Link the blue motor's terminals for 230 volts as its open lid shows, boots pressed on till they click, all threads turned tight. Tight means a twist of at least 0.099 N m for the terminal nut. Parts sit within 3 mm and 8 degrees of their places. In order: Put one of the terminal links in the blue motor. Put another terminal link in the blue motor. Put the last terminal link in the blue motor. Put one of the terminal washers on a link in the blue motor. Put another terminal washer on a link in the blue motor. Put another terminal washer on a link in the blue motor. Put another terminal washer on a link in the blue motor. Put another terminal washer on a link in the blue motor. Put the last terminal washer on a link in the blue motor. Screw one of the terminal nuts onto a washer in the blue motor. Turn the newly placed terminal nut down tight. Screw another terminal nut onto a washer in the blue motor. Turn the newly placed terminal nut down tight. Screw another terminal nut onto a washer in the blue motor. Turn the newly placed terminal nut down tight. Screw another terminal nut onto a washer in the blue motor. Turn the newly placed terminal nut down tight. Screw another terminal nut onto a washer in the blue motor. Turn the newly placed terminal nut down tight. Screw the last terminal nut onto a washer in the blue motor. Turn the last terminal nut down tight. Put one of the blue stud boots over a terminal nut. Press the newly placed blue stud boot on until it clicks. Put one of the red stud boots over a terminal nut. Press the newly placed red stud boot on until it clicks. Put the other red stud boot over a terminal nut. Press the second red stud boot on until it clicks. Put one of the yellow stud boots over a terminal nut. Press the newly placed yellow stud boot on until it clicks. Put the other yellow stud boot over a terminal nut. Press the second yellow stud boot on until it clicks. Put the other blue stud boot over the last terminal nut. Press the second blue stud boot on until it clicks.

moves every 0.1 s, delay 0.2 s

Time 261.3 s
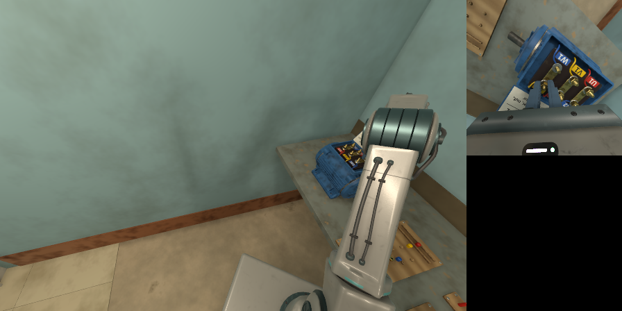C546 R637633378500600500418500557022e577552318

R500500500500486499500
R500500500500463500500
R500500500500444500500
R500500500500438500500
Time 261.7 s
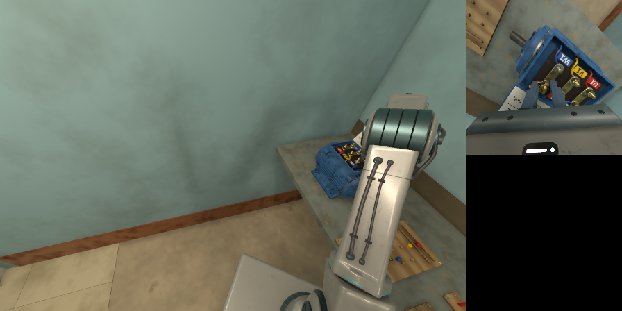C546 R637633378501600500411501545022e578551317

R499499500500437500500
R499499500500437500500
R500500500500436501500
R500500500499437501500
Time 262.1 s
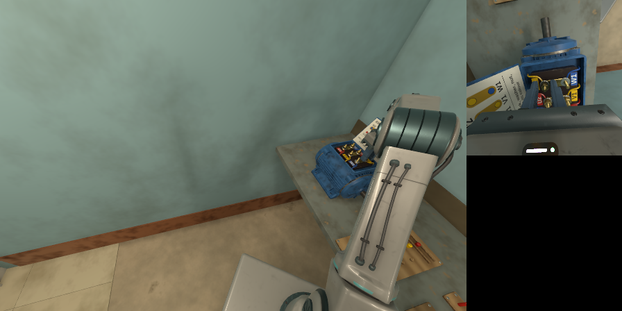C546 R636633378501600501408501461022e582549313

R500500500499437500500
R500500500500437500500
R500500500500437500500
R501500500500437500500
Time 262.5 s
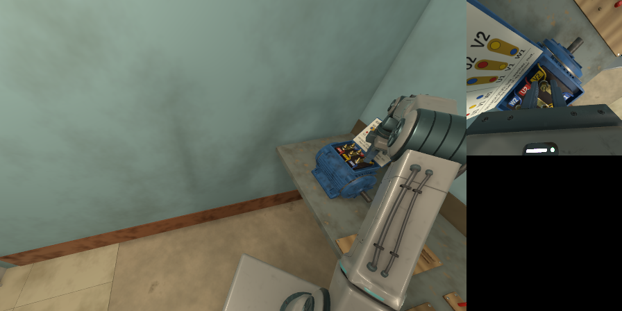C546 R636633378501600500473500404022e587549309

R500500500500436500500e515500490
R500500500500437500500
R500500499499437500500
R499500500499437500500
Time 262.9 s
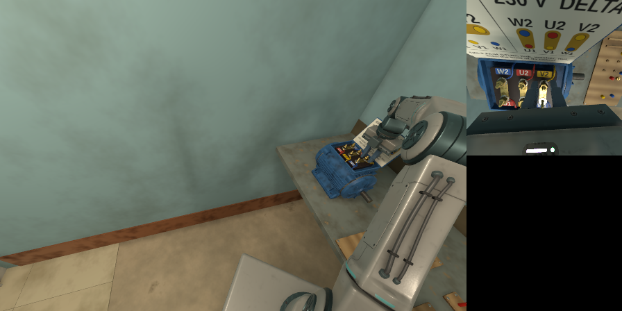C546 R637633378501600501567500426022e593549306

R499500500500437500500
R500500500500437500500
R500500500500437500500
R500500500500437500500
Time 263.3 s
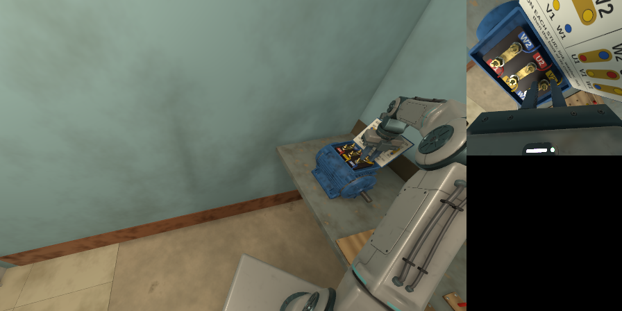C546 R637633378501600501600499495022e598550302

R500500500500437500500e515506491
R500500500500436500500
R500500500499436500500
R500499500500437500500
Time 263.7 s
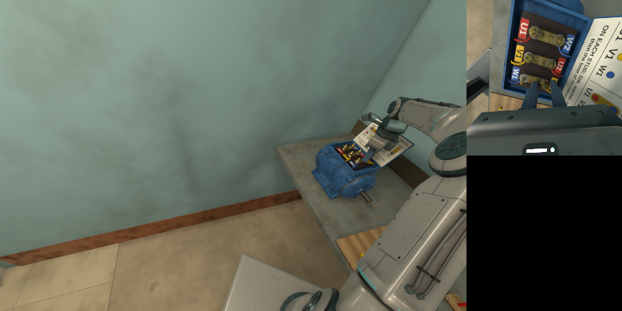C546 R636633378501600501566499575022e604552299

R500499500500437500500
R500500500500437500500
R500500500500437500500
R500500500500437500500
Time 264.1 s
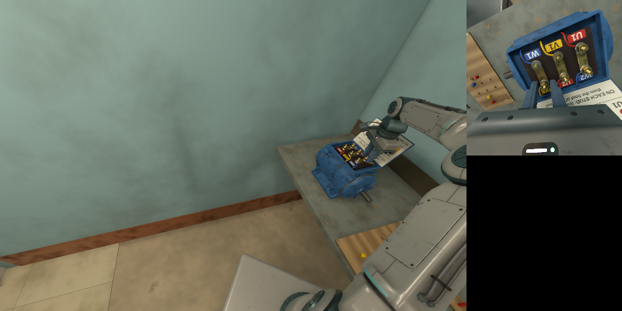C546 R637633378501600500482500598022e609555297

R500500500500450500478e512509494
R500500500500474500500
hold
hold
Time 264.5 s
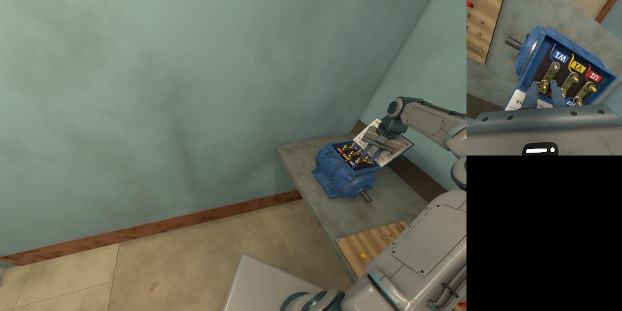C546 R636633378501600500419500558013e613558295

R500500499500514500500
R500500499500537500500
R500501499500556500500
R500501499500563500500
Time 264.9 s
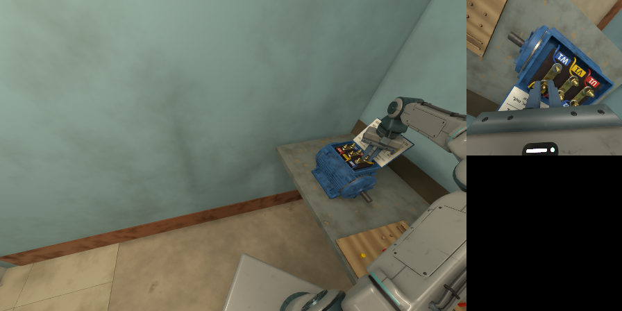C546 R636633378501600500425500566012e612557295

R500501499500564500500
R500501499500564500500
R500501499500564500500
R501501499499564500500
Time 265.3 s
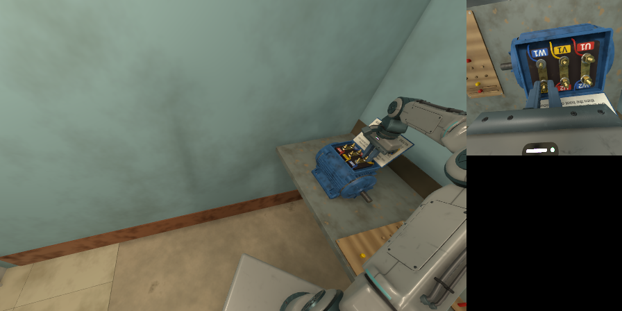C546 R636633378501600501513499599012e606553298

R501501499499565500500
R501501499500565500500e489496506
R500501499500564500500
R500501499500563500500
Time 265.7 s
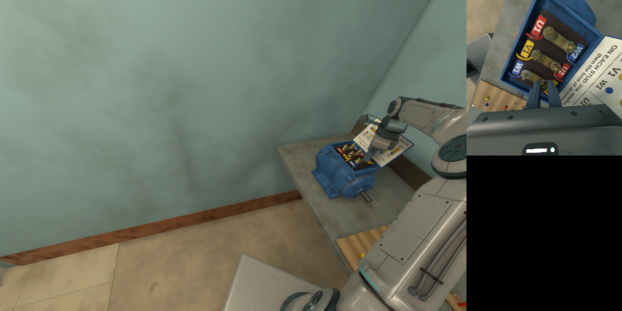C546 R637633378501600501580499560012e601551301

R500501499500563500500
R500501498500564500500
R500501498500564500500
R500501498500564500500
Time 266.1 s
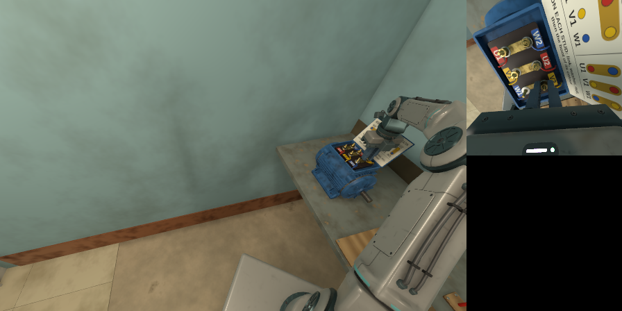C546 R636633378501600501597499475012e596549304

R500501498500563501500
R500501498500563501500
R500501498500564500500
R500501499499564500500
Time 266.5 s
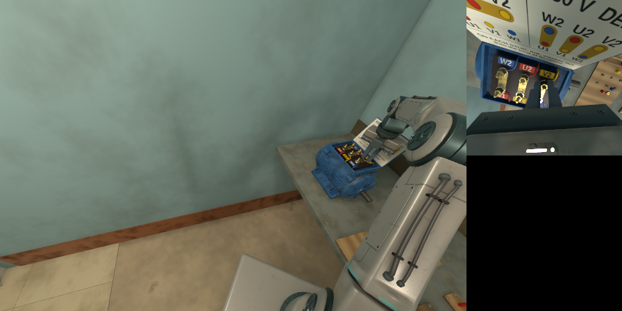C546 R637633378501600501541501409012e590549307

R500501499500564500500e491501508
R500501499500563500500
R501501499500563500500
R501501499500563500500
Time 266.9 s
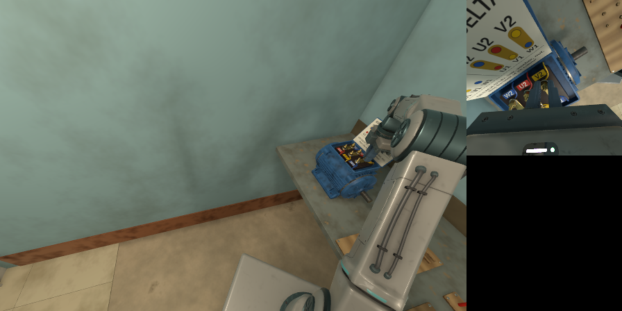C546 R637633378501600501454501411012e586549310

R501501499500564500500
R501501499500564500500
R501501499500563500500
R501501499500563499500
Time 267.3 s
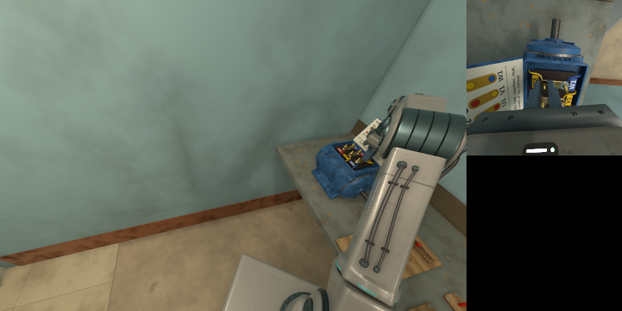C546 R636633378501600500402501481012e581550314

R501501499500550499500
R501501499500526500500
R501501499500508500500
hold
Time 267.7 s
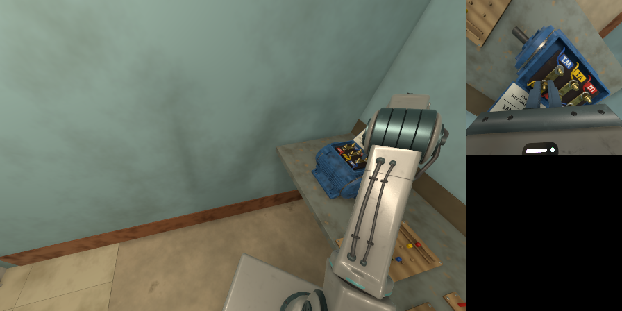C546 R636633378501600501416500555012e577551317

hold
R501501499500499500510
hold
hold
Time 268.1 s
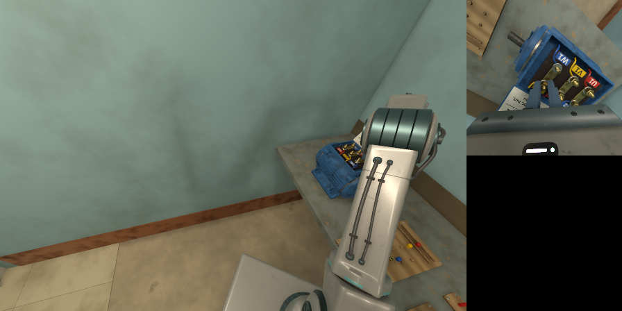C546 R636633378500600501418500557012e577551317

hold
R500500500499486499500
R500500500499463499500
R500500500500444500500
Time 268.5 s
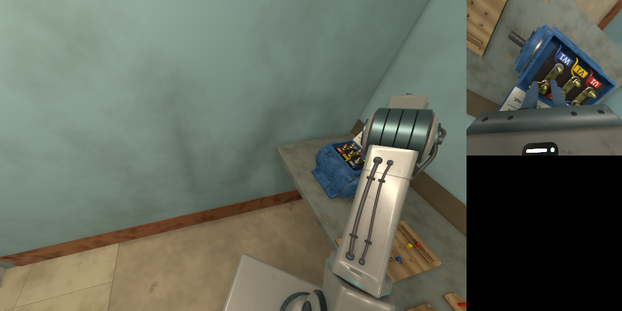C546 R637633378501600501417500555022e577551317

R500500500500438501500
R500500500500437500500
R500499500500437500500
R499499500500436500500
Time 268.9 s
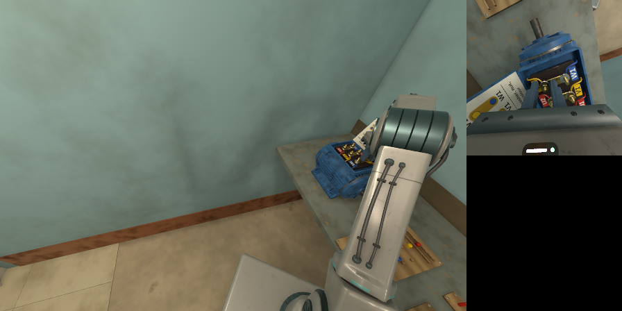C546 R637634378501600500404501471022e581550314

R500500500499437500500
R500501500499437500500
R500500500500437500500e516499489
R500499500500437501500
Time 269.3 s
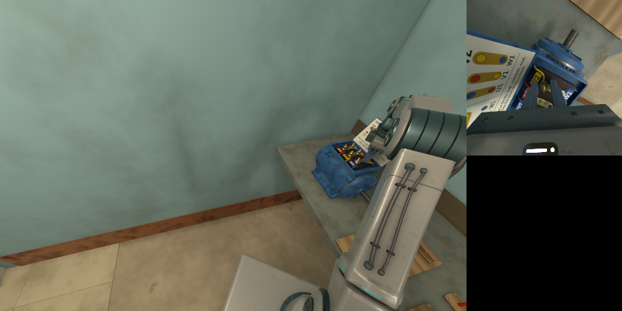C546 R637633378501600500453501412022e586549311

R500499500500437500500
R500500500499437500500
R500500500499437500500
R500500500500437500500
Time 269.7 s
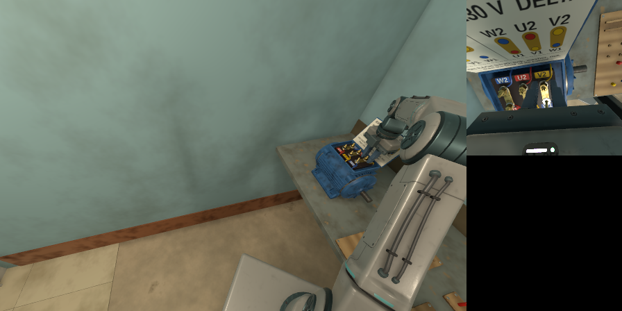C546 R636633378501600501539500408022e592549306

R500500500500436500500
R499500499500436500500
R500500500499437500500
R500501500499437500500
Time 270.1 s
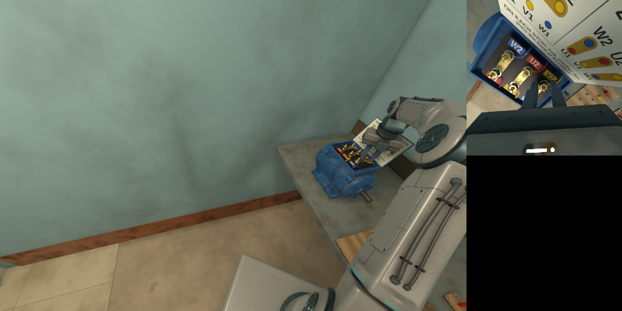C546 R637633378501600501597499474022e597550303

R500500500500437500500
R500500500500437500500
R500500500500437500500e516506491
R500500500500437500500
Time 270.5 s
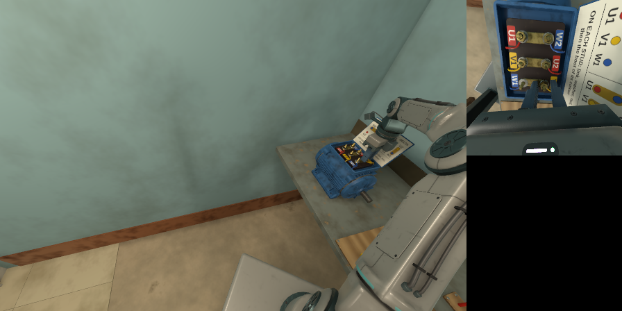C546 R637633378501600500574499568022e602551300

R500499500500437500500
R500500500500437500500
R500500500500437500500
R500500500500437500500
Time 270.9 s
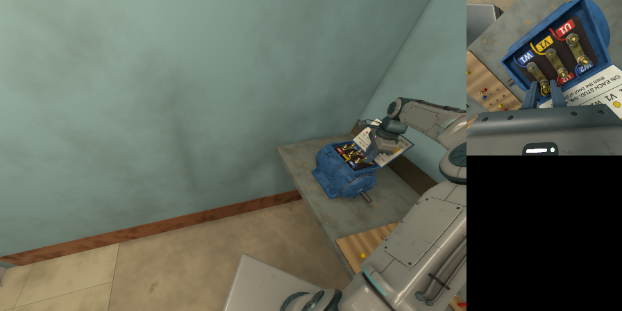C546 R636634378501600500504499600022e608555297

R500500499500437500500
R500500500500450500478
R500500500500474500500
hold
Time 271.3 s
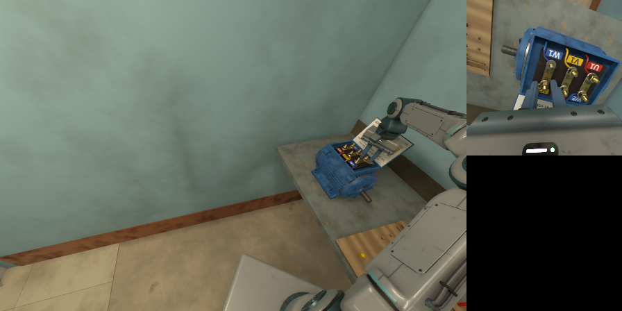C546 R637634378501600500426500567022e612558295

hold
R500500499500513500500
R500500499500537500500
R500500499500556500500e491494505
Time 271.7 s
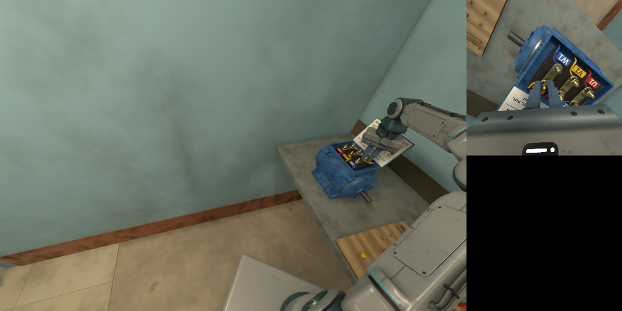C546 R636634378501600501421500561013e612558295

R500500499500563500500
R500500499500564500500
R500500499500564500500
R500500499500564500500
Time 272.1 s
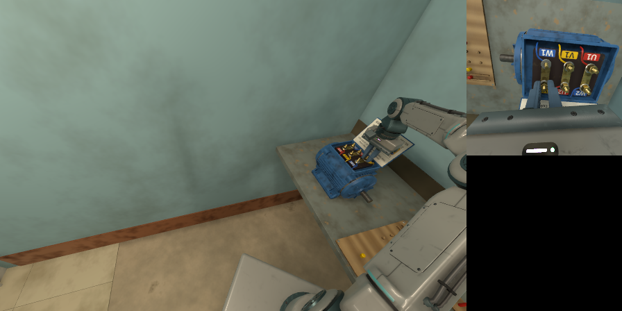C546 R636633378501600501480499598013e608554297

R501501499499564500500
R501501499499564500500
R501501499500564500500
R501501499500564500500
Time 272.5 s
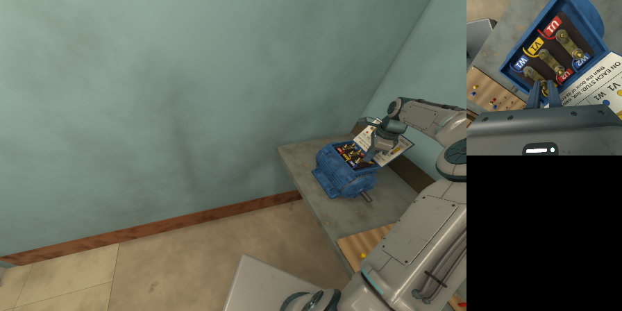C546 R637633378501600501572499569012e602552300

R500501499500563500500e490496506
R500501499500563500500
R500501498500563500500
R500501498500564500500
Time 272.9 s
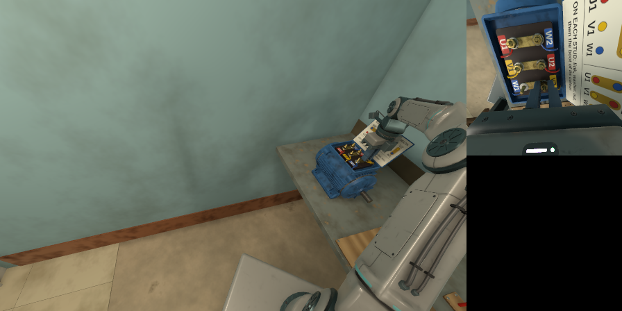C546 R637634378501600501600499498012e598550303

R500501498500564500500
R500501498500564500500
R500501498500563501500
R500501498500563501500
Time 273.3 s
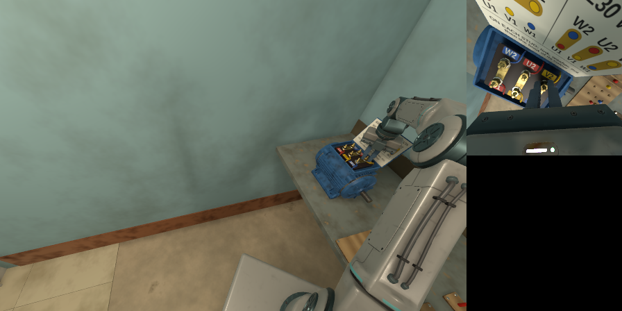C546 R636634378501600501561500421012e592549306

R500501499500563500500
R500501499499564500500
R501501499500564500500
R501501499500563500500
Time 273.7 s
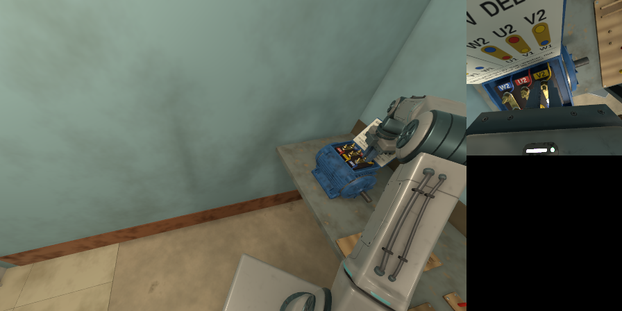C546 R636634378501600501477501403012e587549310

R501501499500563500500
R501501499500563500500e490502507
R501501499500563500500
R501501499500563500500
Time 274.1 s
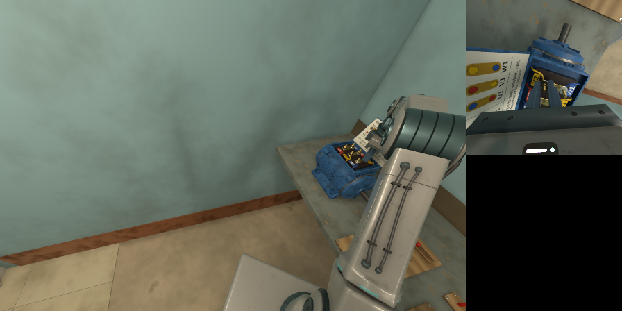C546 R637634378501600501409501458012e582550314

R501501499500563500500
R501501499500550499500
R501501499500527499500
hold
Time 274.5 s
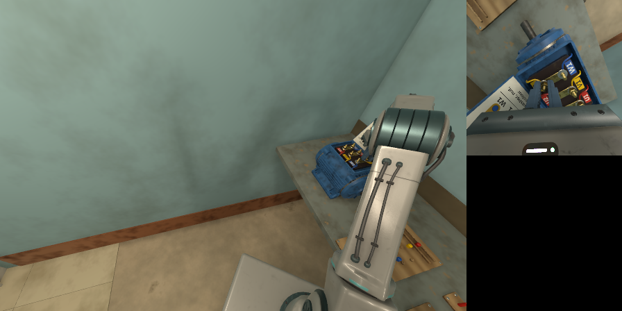C546 R636634378500600501409500543012e578551317

hold
R501501499499500500500
hold
hold
R501501499500504500500
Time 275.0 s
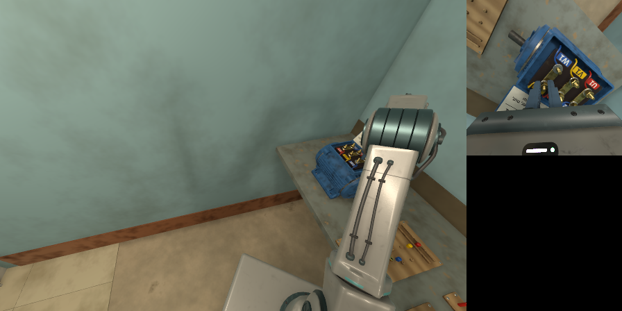C546 R636634378501600501416500554013e577551317

R501501499500508500500
R501501499500510500500
R502501499499510500500e495504505
hold
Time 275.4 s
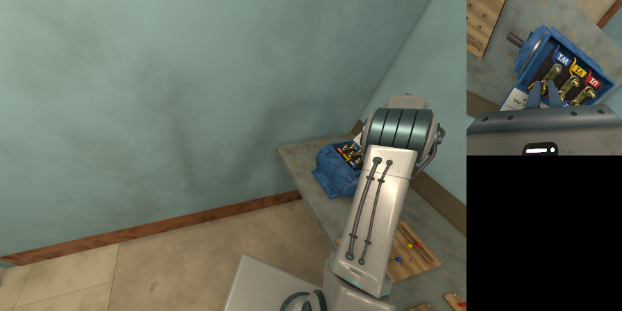C546 R636634378500600501421500561013e577551318

hold
R502501499500501499500
hold
hold
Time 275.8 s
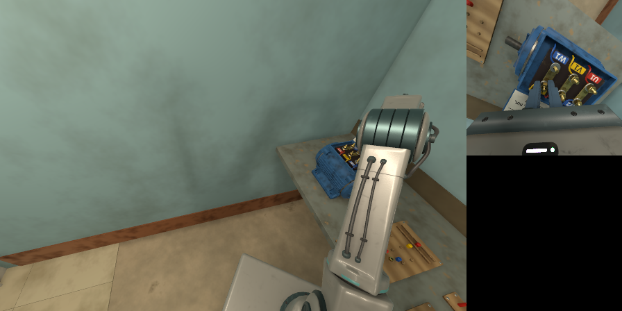C546 R636634378500600500425500566013e576552319

R500500500500500500500
hold
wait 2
R501500500500500500510
R501500500500500500509
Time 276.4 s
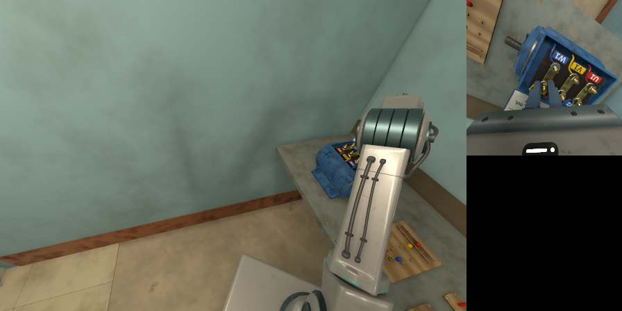C546 R636634378501600500425500566013e575552319

hold
hold
R499500500500498500500
R500500500500484500500
